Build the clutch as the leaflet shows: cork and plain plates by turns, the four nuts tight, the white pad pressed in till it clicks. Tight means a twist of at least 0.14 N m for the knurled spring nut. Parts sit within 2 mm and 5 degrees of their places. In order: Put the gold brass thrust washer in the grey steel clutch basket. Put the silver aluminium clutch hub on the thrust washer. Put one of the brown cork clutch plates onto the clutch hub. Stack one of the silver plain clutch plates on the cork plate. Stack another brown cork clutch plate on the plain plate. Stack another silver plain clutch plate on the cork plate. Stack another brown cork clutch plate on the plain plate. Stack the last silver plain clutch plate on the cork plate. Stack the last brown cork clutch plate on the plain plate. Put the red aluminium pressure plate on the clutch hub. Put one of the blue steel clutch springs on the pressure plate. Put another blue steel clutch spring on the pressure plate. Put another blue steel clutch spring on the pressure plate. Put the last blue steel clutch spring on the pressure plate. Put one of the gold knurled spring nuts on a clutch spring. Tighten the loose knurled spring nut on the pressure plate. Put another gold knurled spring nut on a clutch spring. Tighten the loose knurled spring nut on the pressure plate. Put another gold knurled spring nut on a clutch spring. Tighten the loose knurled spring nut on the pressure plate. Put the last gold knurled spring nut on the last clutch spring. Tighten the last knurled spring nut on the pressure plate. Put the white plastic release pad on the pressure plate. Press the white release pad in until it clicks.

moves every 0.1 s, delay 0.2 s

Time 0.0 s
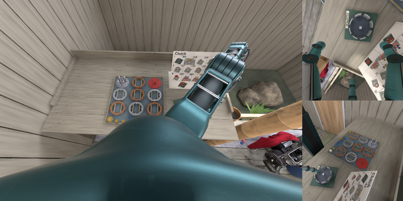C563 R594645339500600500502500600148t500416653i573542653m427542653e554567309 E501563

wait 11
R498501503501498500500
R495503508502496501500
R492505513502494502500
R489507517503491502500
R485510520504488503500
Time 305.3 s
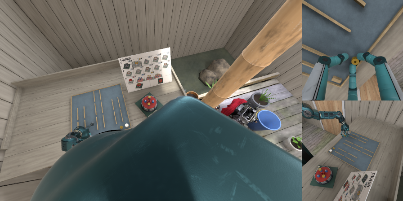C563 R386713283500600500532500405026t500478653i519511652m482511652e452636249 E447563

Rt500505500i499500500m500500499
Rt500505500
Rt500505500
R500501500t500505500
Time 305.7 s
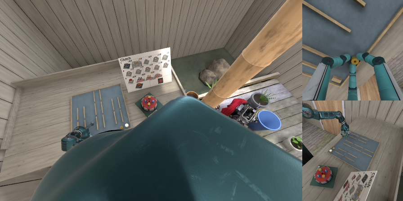C563 R386713283500600500532500405020t500485653i517510653m483510653e452636249 E447563

Rt500505500
Rt500505500m499500500
Rt500502499i499499499
Rt500503498i494497497m505497498
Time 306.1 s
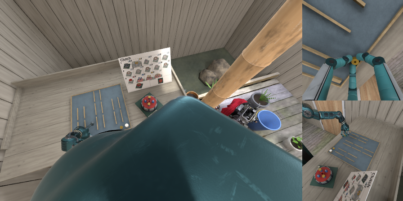C563 R386713283500600500532500405017t500491653i517510653m482511652e452636249 E447563

Rt500505496i491495495m509495496
R500499500t500507496i489494495m511493495
R500489500
R500477500
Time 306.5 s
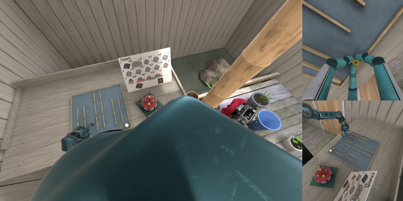C563 R386714283500600500532500405013t500494651i515509651m482510652e452636249 E447563

R503470502500501500500
R508470506500503500500
R520479514500504500500
R530488522500504500500
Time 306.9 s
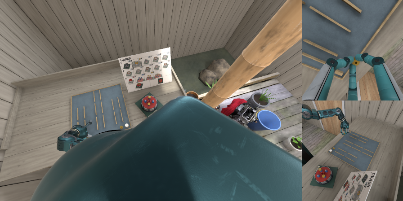C563 R387704283500600500531500405012t500494651i515509652m483510652e455637248 E447563

R539494527500505500500
R543495530500506500500
R545496531500506499500
R545497531500505499500
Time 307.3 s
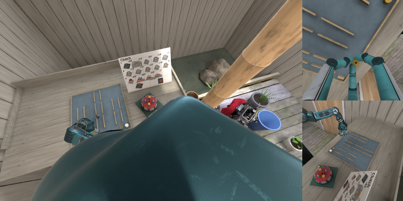C563 R401699293499600500524500403012t500495651i515509652m483510652e464640249 E447563

R544497531500505500500
R545496531500506500500
R545496531501506499500
R545496531501506499500
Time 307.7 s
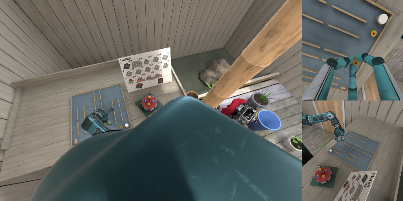C563 R420697307499600500516500401012t500495651i515509652m483510652e475643249 E447563

R545496531500506500500t500504498
R544496531500505500500
R544496531501505499500
R544495532501506499500
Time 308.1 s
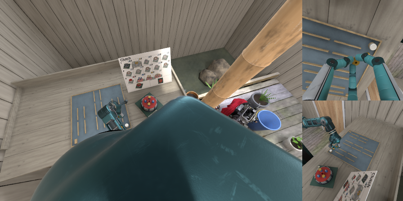C563 R440695320499600499507499400012t500494651i515509652m483510652e480643249 E447563

R545493531500506499500
R544492530500506499500
R544492531501506500500
R544494531501505500500
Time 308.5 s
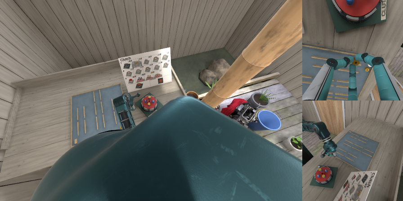C563 R460693334500600499498499400012t500494651i515509652m483510652e482643254 E447563

R543496530500505499500
R541499528500505499500
R532501522501504499500
R522501515501503499500
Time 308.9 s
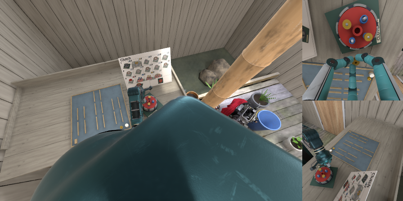C563 R479691347500600499490499400012t500494651i515509652m483510652e484641263 E447563

R511500507
hold
hold
hold
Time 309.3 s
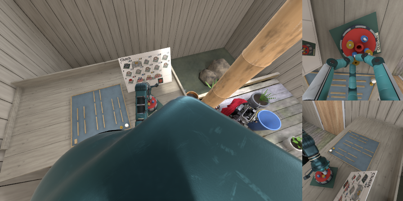C563 R487691352500600500487500401012t500494651i515509652m483510652e487639269 E447563

hold
hold
R500502501
R500504501
R500505501
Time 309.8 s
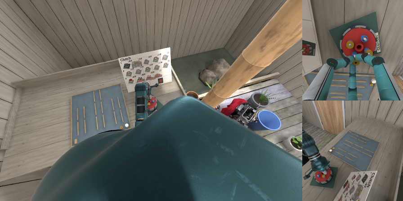C563 R487691352500600500487500401012t500494651i515509652m483510652e487639269 E447563

R501506501t500503499i490494495m511494495
R501506501
R500505501
R500505501t500504498
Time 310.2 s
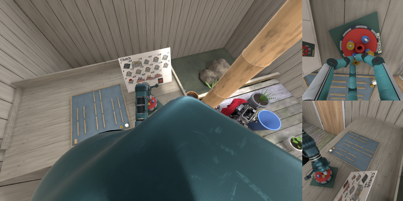C563 R487693353500600500487500401012t500494651i515509652m483510652e487639269 E447563

R500504500
hold
hold
R501501500500508500500
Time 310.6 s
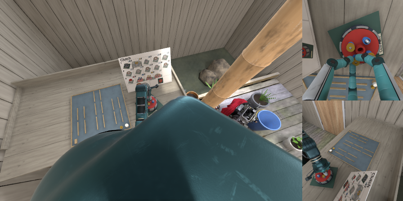C563 R487695353500600500487500401012t500494651i515509652m483510652e487639270 E447563

R502501500500515500500
R502501500500517500500t500503498
R502500500500518500500
R502500499500518500500
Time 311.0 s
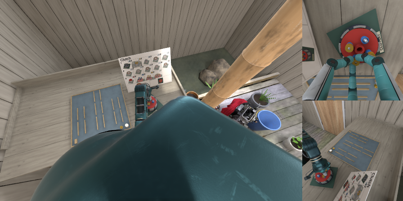C563 R487695353500600500476500403012t500494651i515508651m483510652e486638270 E447563

R501501499500518500500
R501501499500518500500
R501500499500518500500
R501500499500517500500
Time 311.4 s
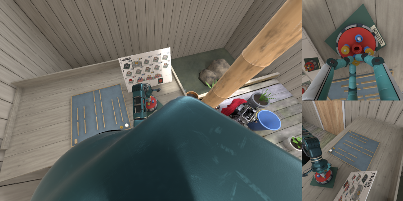C563 R488695353500600500451500413012t500494651i515509651m483510652e485638271 E447563

R501501499499517500500
R501501499499518500500
R501500499500518499500
R501500499500517499500
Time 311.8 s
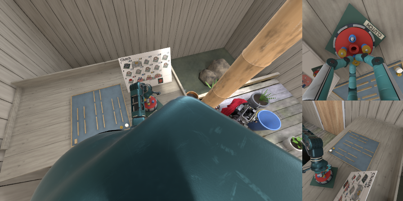C563 R489695352499600500430500429012t500494651i515509651m483510652e484637274 E447563

R501501499500517500500
R501501498500518500500t500503499
R501500498500518500500
R501500498499517500500
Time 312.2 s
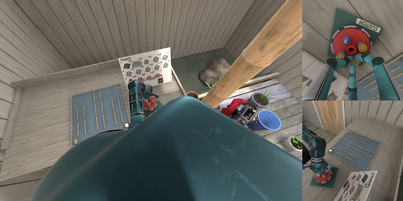C563 R489695352500600501414500450012t500494651i515509651m483510652e483635277 E447563

R501501499499516500500
R500501499500510500500
hold
hold
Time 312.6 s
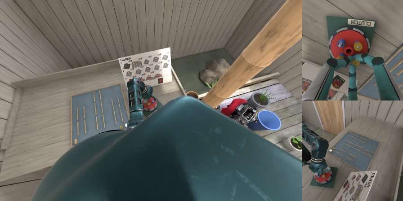C563 R489695351500600500404500474012t500494651i515508651m483510652e482633281 E447563

R495501499499499500500t500502499i492495496m508495496
R490501499499494500500t500501500i497498499m503498499
R491501499500476500500t500499500i501500500m499500500
R493501499500457501500i501501500m499501500
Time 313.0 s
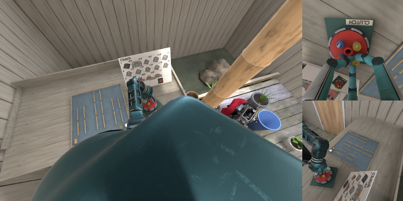C563 R488696350500600500403500476012t500494651i515508651m483510652e481633281 E447563

R494500499500448500500t500500499i502501500m498501500
R496500499500445500500t500501498i502501500m498501500
R498501499500446501500t500497498i505503500m496503500
R499501500501450501500t500493497i503502500m497502500
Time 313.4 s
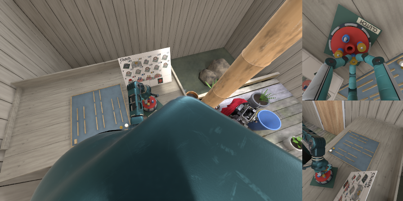C563 R486695350500600499428500431019t500488654i516509652m481511652e483637273 E447563

R499500500502467501500t500492498m499501500
R500499500502487500500i502501501m501499500
Rt500498501i500500501m503499501
Rt500501501i499499500m503498500
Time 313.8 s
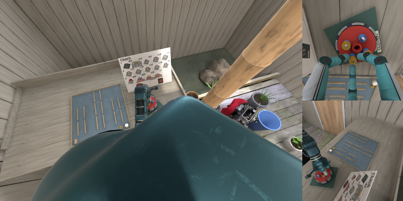C563 R486696350500600499487499401029t500480651i519511652m478513652e486640267 E447563

R500500501i498499500m503498500
Rt500502501i497498500m503498500
Rt500504500i496498500m504498500
R500500499500501500500t500505500i496498500m504498500
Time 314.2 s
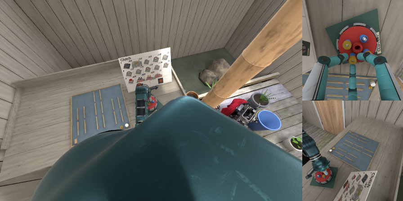C563 R486696350500600500489500401027t500478652i519511652m481511652e487640267 E447563

Rt500505500i496498500m504498500
R499500500500503500500t500503499i496498498m504498498
R500500500500507500500t500505497i493496496m508496496
R500500500500516500500
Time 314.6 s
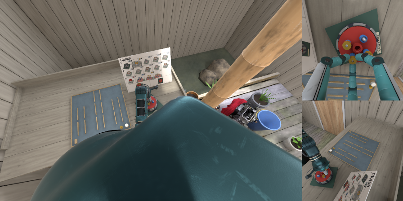C563 R486696350500600500488500401019t500483653i515509652m484509653e487640267 E447563

R500500500499533500500
R499500500499547500500
R499500500500552500500t500505498i493496497m507496496
R499499500501553500500t500506497i492495496m508495496
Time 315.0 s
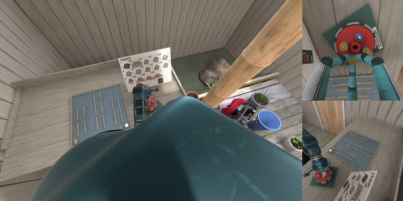C563 R486696350500600499462499408017t500484652i514508651m485508652e485639268 E447563

R500499501500553500500t500507497m509495496
R500499501499553500500
R499499501499553500500i491495495m509495495
R499499501500553500500
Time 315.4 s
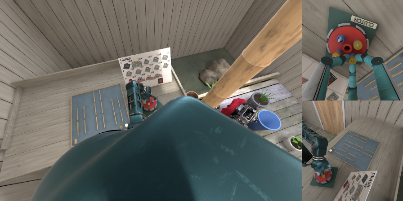C563 R486696350499600500408499462016t500484651i514508652m486508652e481634278 E447563

R500499501500553500500
R500499501499553500500
R500499501499553501500
R500499500499545501500
